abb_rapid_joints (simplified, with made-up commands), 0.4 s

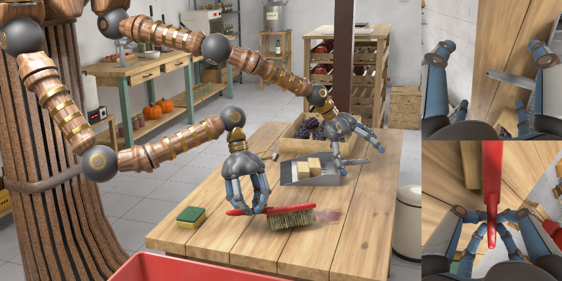R joints 19 35 -55 88 5 -104 131, 756 -123 75, 28 -28 -92, -16 -96 24, 25, tips 0 -23 175, 20 5 174, 4 21 174, -21 -3 174. L joints -8 81 123 46 -83 -30 6, 1003 430 83, 55 14 -82, -38 -83 -40, 195, tips 0 110 179, 110 0 179, 0 -110 179, -109 0 179. Torso joints 427. Camera 1169 -1314 721, -39 87 -32, 92 39 -5
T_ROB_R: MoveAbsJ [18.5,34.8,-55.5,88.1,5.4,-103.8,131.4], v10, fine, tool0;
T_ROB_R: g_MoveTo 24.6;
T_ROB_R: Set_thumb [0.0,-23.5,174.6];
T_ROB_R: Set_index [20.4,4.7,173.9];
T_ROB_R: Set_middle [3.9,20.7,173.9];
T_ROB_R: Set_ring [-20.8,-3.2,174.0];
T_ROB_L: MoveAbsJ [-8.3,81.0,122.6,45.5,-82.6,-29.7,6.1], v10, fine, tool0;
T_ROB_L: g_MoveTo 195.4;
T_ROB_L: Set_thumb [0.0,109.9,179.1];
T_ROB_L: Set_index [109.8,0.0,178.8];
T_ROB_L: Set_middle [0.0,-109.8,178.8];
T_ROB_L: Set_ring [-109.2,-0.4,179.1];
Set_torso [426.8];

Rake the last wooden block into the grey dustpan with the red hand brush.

T_ROB_R: MoveAbsJ [14.9,32.7,-50.6,91.3,12.6,-107.6,132.9], v200, fine, tool0;
T_ROB_R: g_MoveTo 9.6;
T_ROB_R: Set_thumb [3.0,0.5,158.5];
T_ROB_R: Set_index [-4.5,-19.3,155.6];
T_ROB_R: Set_middle [-19.0,-4.1,156.0];
T_ROB_R: Set_ring [6.2,18.5,155.1];
T_ROB_L: MoveAbsJ [-8.3,80.9,122.6,45.4,-82.6,-29.7,6.2], v10, fine, tool0;
T_ROB_L: Set_thumb [0.0,109.7,179.2];
T_ROB_L: Set_ring [-109.9,0.0,178.8];
